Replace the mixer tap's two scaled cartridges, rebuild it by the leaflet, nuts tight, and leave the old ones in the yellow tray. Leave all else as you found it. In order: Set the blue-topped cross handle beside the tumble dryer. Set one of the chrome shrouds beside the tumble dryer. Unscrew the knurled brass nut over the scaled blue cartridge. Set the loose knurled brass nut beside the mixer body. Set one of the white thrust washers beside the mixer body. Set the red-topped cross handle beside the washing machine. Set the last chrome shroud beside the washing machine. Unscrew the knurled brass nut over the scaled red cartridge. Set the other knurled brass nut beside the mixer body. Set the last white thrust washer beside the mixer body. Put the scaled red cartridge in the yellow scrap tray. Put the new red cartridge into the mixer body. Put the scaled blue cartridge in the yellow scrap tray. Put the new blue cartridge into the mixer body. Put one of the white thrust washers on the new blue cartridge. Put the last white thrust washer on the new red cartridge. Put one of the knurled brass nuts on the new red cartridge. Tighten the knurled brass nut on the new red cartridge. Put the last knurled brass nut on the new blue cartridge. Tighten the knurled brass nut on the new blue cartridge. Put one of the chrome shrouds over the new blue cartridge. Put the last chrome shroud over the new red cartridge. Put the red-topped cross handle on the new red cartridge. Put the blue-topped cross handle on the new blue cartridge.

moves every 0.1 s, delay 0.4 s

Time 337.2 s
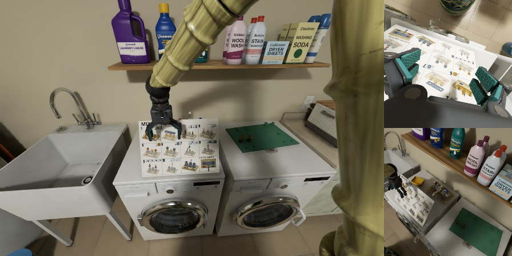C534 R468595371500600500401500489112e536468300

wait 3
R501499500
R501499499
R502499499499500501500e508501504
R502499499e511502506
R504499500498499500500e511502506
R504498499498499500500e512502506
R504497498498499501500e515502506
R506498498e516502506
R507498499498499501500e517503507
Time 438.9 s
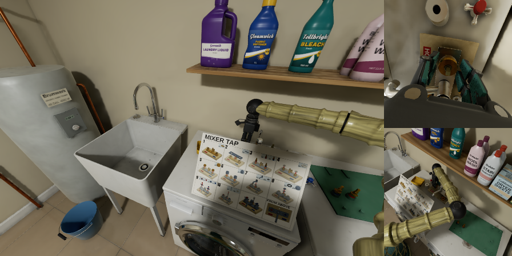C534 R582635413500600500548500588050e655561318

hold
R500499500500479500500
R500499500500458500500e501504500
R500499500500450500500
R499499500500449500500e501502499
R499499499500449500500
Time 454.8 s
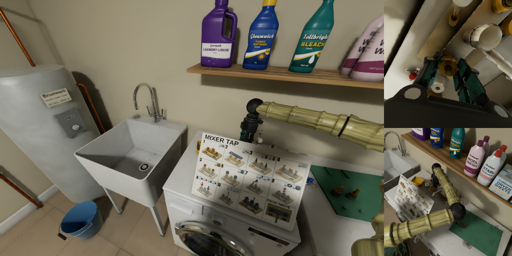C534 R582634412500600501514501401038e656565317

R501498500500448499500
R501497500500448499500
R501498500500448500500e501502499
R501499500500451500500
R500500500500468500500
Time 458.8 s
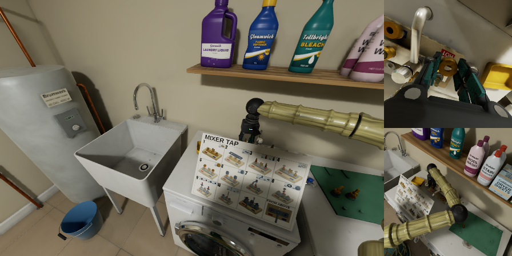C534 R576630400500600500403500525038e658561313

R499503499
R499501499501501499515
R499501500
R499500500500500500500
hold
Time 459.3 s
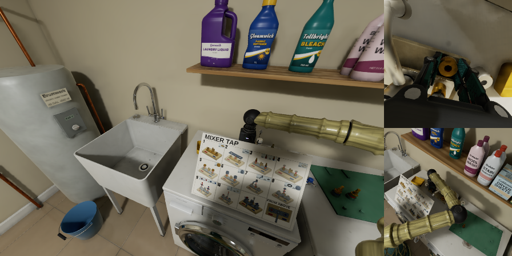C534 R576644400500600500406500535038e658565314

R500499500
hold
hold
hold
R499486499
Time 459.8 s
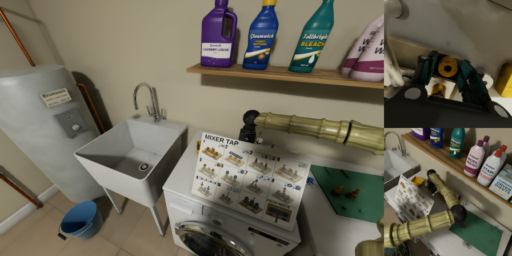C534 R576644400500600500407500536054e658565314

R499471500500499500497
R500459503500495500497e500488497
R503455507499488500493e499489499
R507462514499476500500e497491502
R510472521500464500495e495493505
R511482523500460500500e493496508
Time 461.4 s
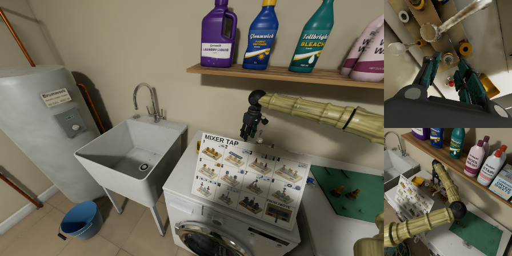C534 R582623413500600500409500459041e655560317

R499521499
R499515499
R499507500
R499502500
hold
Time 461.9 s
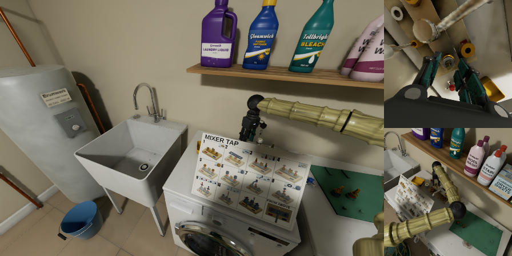C534 R582630413500600500409500459041e655561317

R500500499500500500476
hold
R499499500
hold
hold
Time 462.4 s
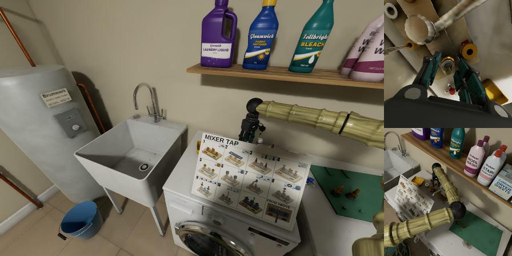C534 R582633413500600500409500459041e655562318

hold
R499486500500500500490e501500499
R499472500
R500467501500503500500
R501471505500509499500
R503485513500521499500
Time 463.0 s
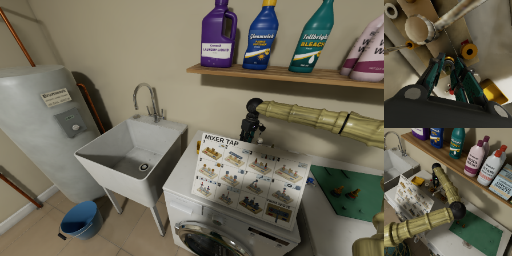C534 R582633413500600500409500459025e655562318

R505500520500532500500e491500511
R507512524500539500500e490504513
R507520524500540500500e489504514
R505531519501531500500e492509512
R502541511501520499500
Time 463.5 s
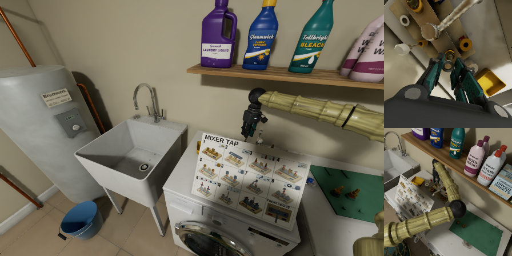C534 R583620416500600500403500474024e654558319

R501543505501510499500
R501538501
R500524499
R499511499
R499503499e501505500
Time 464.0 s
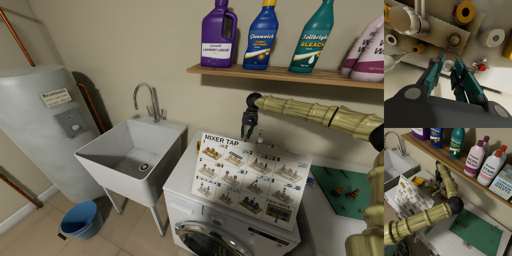C534 R585634426500600499406500533024e649561325

R499501499500500500516
hold
hold
hold
hold
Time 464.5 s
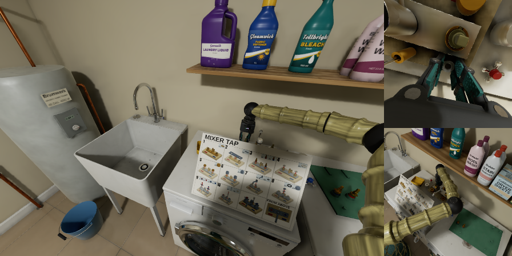C534 R586645427500600500407500536024e648565326

hold
R499486499
R498470496
R496458487e507486489
R494455478e511487484
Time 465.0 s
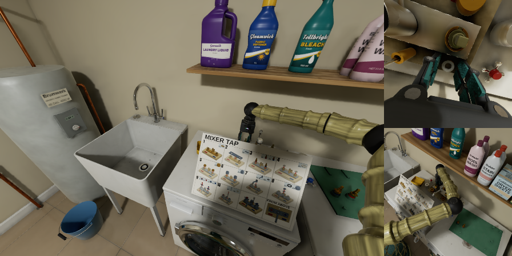C534 R586645427500600500407500536040e648565326

R494462477e510491486
R494473481e508492488
R496487489
R498495496
hold
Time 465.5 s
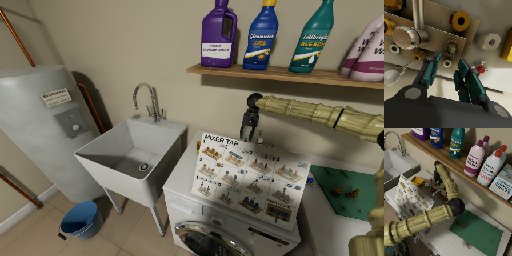C534 R584628420500600501407500536041e651560322

hold
R499506499
R499511499
R500514500
R500513500
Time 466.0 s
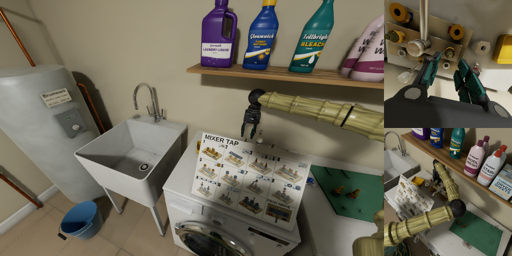C534 R583623416500600500407500536041e653558318

R499510500
R499506499
hold
hold
R499499500500499501460
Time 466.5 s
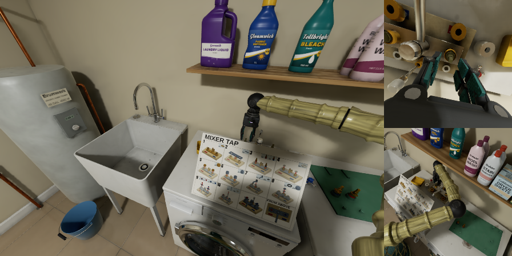C534 R583629416500600500407500536041e653559319

hold
R500500500500500500500
hold
hold
hold
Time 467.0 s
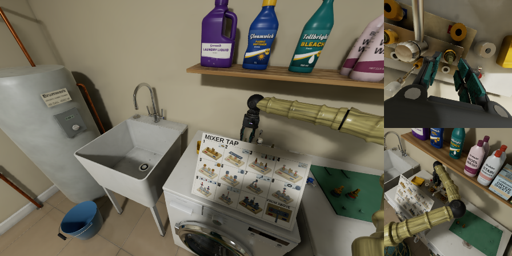C534 R583630416500600500406500535036e653560319

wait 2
R499487500e500499500
R499474499e500493498
R495469498e498491500
R488473497
R474485494
R462498491
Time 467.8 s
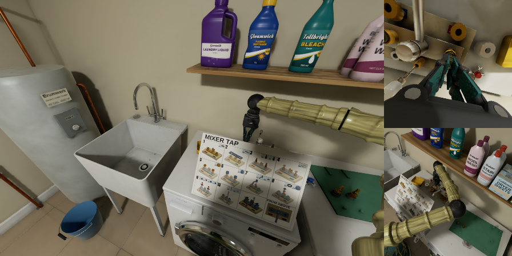C534 R583628416500600500406500535007e654560319

R454504490e485496516
R451505490e483497518
R451505493500500500500e479496521
R451505497e476496523
R450506502e472495525
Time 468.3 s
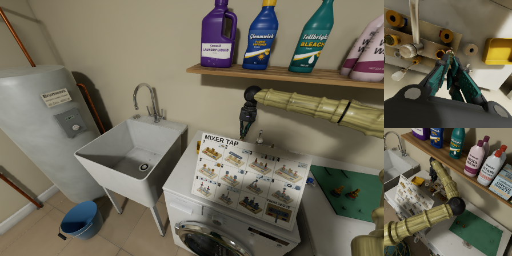C534 R573618414500600500406500535007e650555321

R450506507e468496527
R452505512e465498528
R453506515e464499527
R456507516e464500525
R461508514e468502521
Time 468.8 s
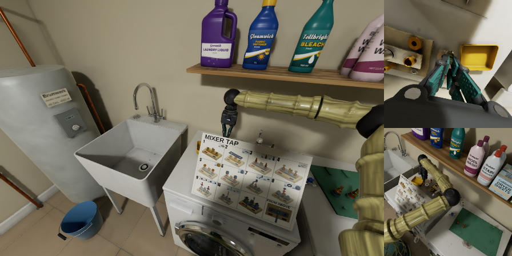C534 R547621411500600500407500536007e638552333

R474513509e478505515
R487516505e490508508
R496511502e497505503
hold
hold
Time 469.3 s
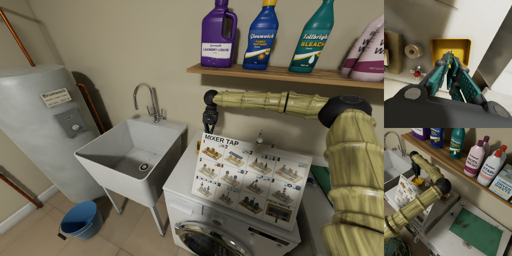C534 R523625418500600499406501535007e619552347

hold
R499508499
R499517498
R499522498
R499520499e501512502
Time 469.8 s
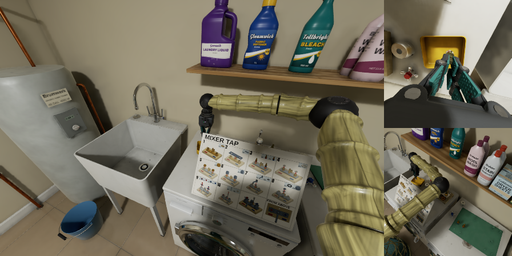C534 R519630420500600500407500535007e616554350

R500515500
R500511500
hold
R499501499
hold
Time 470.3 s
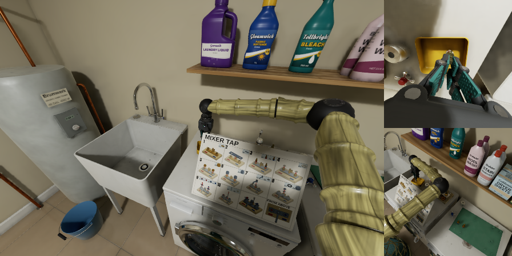C534 R519638419500600500407500536007e615557351

hold
R500500500
hold
hold
hold
hold
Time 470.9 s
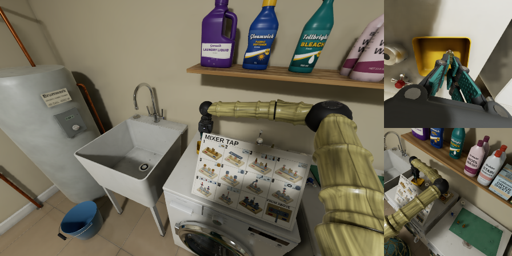C534 R519641419500600500407500536007e615559351

hold
hold
hold
R500500500500500500533
hold
R499501500
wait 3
R500485499501500500500
R501471499e504487495
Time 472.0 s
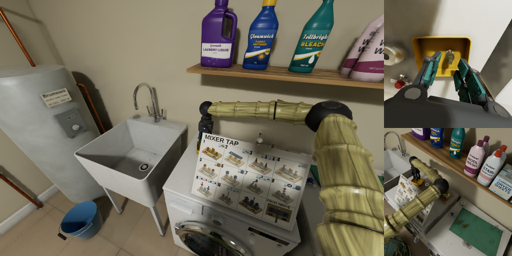C534 R519641420500600499407500536040e615559351

R508460495500499500500e509484491
R517461491500497499500e517485486
R530470485500496499500e527488480
R540483480499494500500e537496474
R546492477499493500500e542502470
R548496477499493500500e542505468
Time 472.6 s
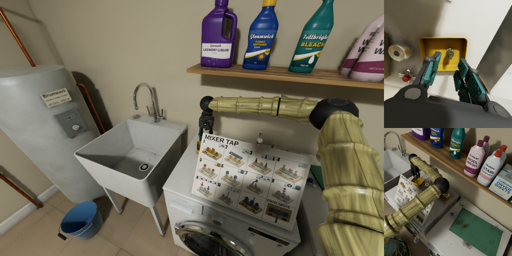C534 R521631419500600500406500535040e617554349

R547497476499493500500e540506467
R547497476500493499500e539508465
R548497476500493499500
R548498476499493500500
R548498476499494500500
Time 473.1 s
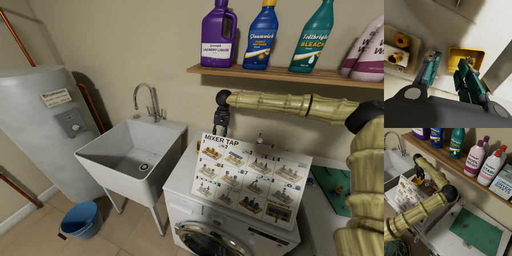C534 R541621408500600501403500524040e636552334

R547498476499493499500e532515461
R547499476499493499500
R548501477499493499500
R548502476499493500500
R547502476500493500500
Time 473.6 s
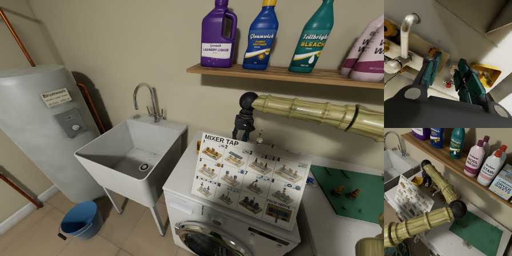C534 R567620396499600501401499512040e657556314

R547503476500493499500
R547503477499493499500
R547504476499493499500
R547505476500493499500
R547506476499493500500
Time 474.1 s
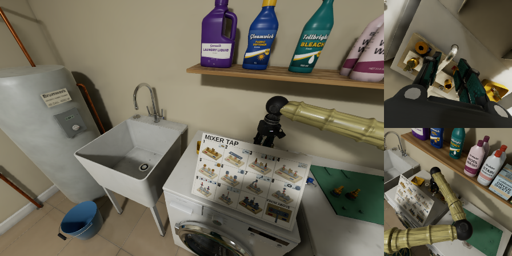C534 R593620383499600501400499498040e672565291

R546507477499493500500
R547507477500493499500
R546508477500494499500
R547509477499494499500
R546509477499493499500
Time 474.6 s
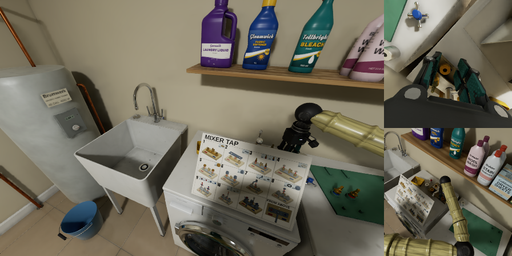C534 R619623370499600501401500485040e680577267

R546508477500493499500e501516463
R546508477500493499500e500513464
R547508476499493499500e498516469
R544507478500493499500e497516471
R536507482500495499500
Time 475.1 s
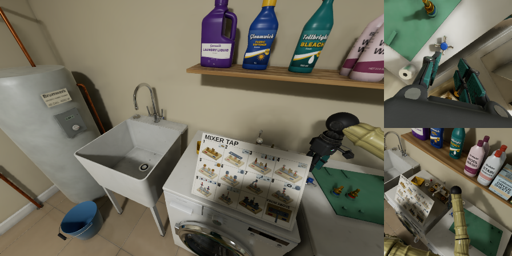C534 R645627358500600500404500473040e683590245

R526505485500496499500
R513501493
R502499498
hold
hold
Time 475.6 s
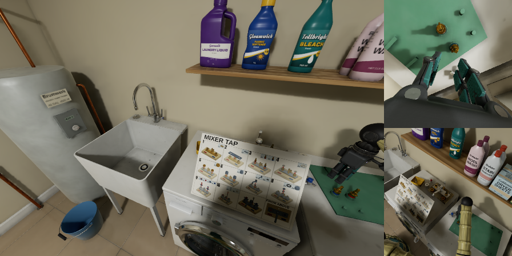C534 R668632346500600501408500461040e681598228

hold
hold
R495498500
R494498500
R494498500
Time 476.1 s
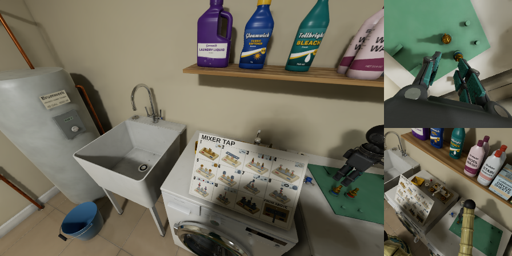C534 R668633344500600501409500459040e677599226

hold
hold
hold
hold
R503502497499492501500
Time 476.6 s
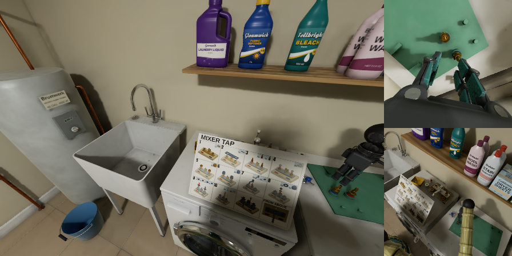C534 R666632344501600501409501459040e676599226

R507503493499483501500
R512503490500475501500
R514503488500471500500
R513505488500471500500
R511507490500474500500
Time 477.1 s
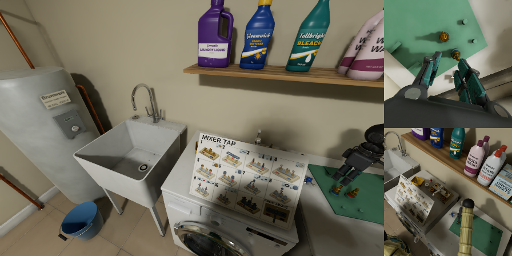C534 R668632344500600500411500455040e678599226

R508513493500483500500
R504517496500492500500
R501514498500497500500
R499508500500499500460
hold
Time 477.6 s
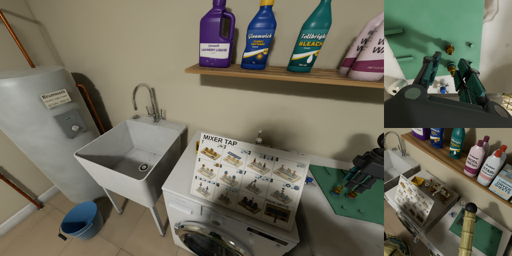C534 R676634338500600500442500418040e679601220

hold
hold
hold
hold
hold
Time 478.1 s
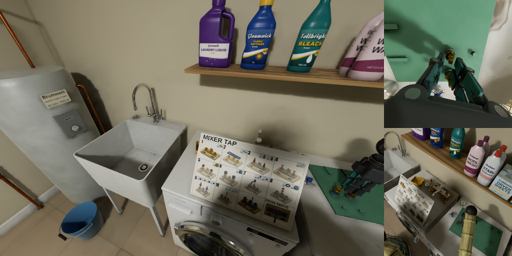C534 R677640337499600500449499414012e678601218

hold
R499500500
R500500500
hold
hold
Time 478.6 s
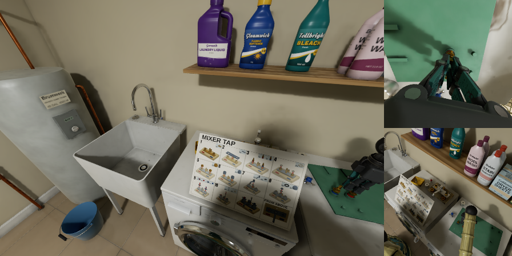C534 R675640337499600500449500414007e676601218

R499485500
R499469500500501499500
R496458501500503499500e502499510
R492455503500506500500e502500513
R487463505500511500500e502497515
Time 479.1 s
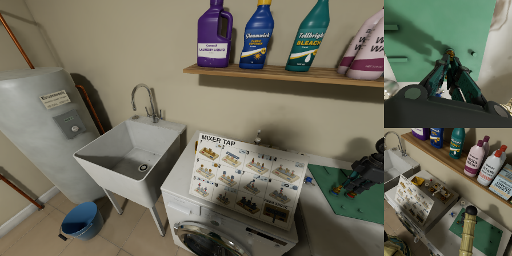C534 R675640337499600500449499414007e676601218

R483473507499516500500e503491513
R481484507499518500500e502494512
R480489508500518500500
R480493508500518500500
R481496507500519500500
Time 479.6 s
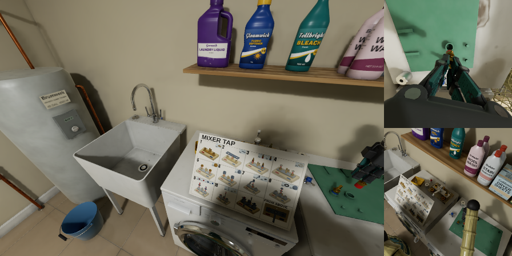C534 R672620338500600501441501419007e677600223

R482497508500519500500
R482497508500518500500
R482497507500518500500
R481497507500518500500
R481497508500518501500
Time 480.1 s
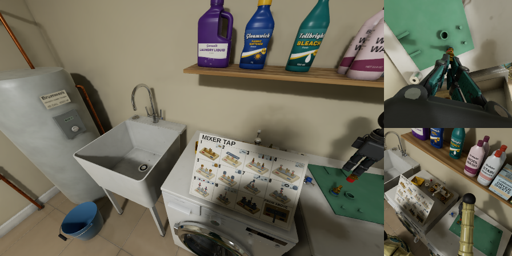C534 R663614342500600500417500444007e678597230

R481497508500518501500
R480497509500518500500
R478497509500518500500
R476497510501518500500
R473496511501519500500
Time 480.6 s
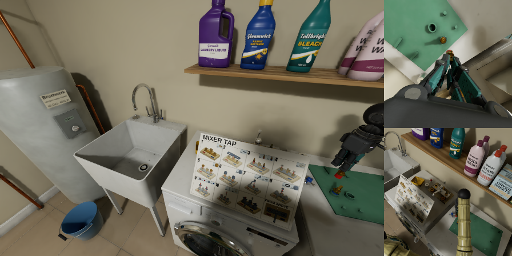C534 R654612346500600500403500476007e680593236

R469496513500519500500
R464497515500518500500
R457497518500515501500
R452497520500512501500
R450498521500507500500
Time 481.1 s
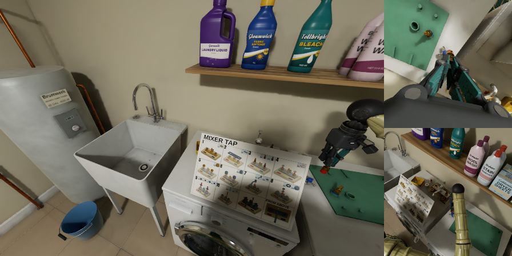C534 R643610352501600500401501511007e682589244

R449499521
R449499521501501501500
R450499521
R450499520e485481543
R448499520e482482545
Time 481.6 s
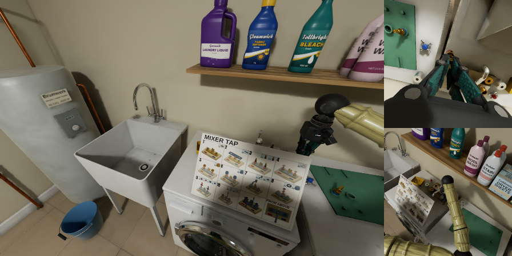C534 R621609362501600500406501535007e681579262

R448501521e479481546
R452503524e478482544
R461512531e477488543
R473520539
R489521545
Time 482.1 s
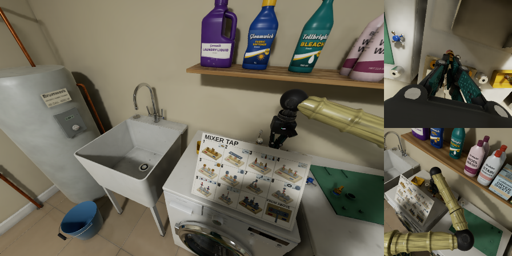C534 R593608373501600500407501536007e674567285

R502517549501499500500
R511512551e484501524
R515508551e485502522
R515506543e488502517
R512503532
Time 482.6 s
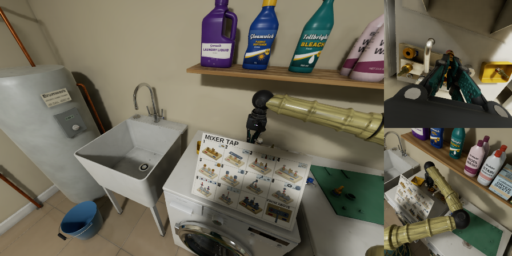C534 R576616391500600499407500536007e662561307

R507501517
R503499506
hold
hold
hold
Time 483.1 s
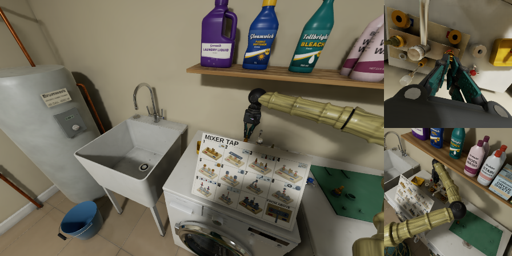C534 R582621414500600499407500536007e654561318

hold
hold
R501499499
R502499499
hold
hold
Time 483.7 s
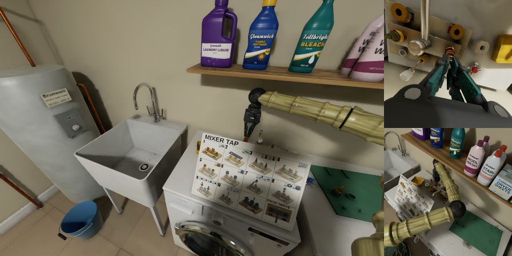C534 R583621416500600500407500536007e654561319

hold
R499500500
R498502500
R498504500
R499504500
R499504500
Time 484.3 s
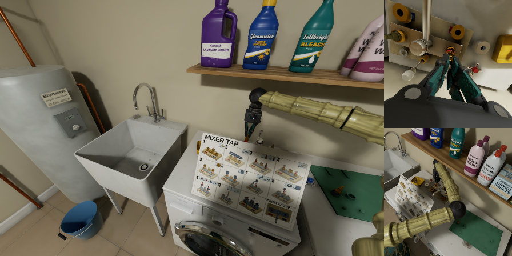C534 R584621416500600500407500536007e654561318

R500505499
R500505499
R500505499
R500507500
R500506500
